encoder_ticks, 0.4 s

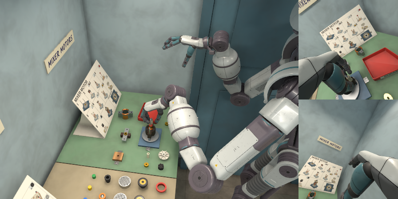R joints 39 5 -23 135 0 -89 24, 627 -8 423, 54 21 -81, 82 9 57, 119, tips 21 -14 152, 30 130 154, 6 130 154. L joints 36 36 -37 116 12 -95 63, 635 207 109, 0 0 -100, -92 -39 0, 25, tips 22 -35 153, 34 -81 155, 9 -81 155. Torso joints 556. Base. Camera 86 1158 1156, 40 -66 -63, -85 -52 1
2490,2110,1788,3582,2053,1040,2317,119,21,-14,152,30,130,154,6,130,154,2453,2456,1632,3366,2186,965,2761,25,22,-35,153,34,-81,155,9,-81,155,556,0,0,2048

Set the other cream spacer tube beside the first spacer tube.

2489,2111,1788,3582,2053,1040,2317,119,21,-14,152,30,130,154,6,130,155,2446,2457,1625,3371,2162,976,2768,21,22,-38,153,34,-77,155,9,-79,155,556,0,0,2048
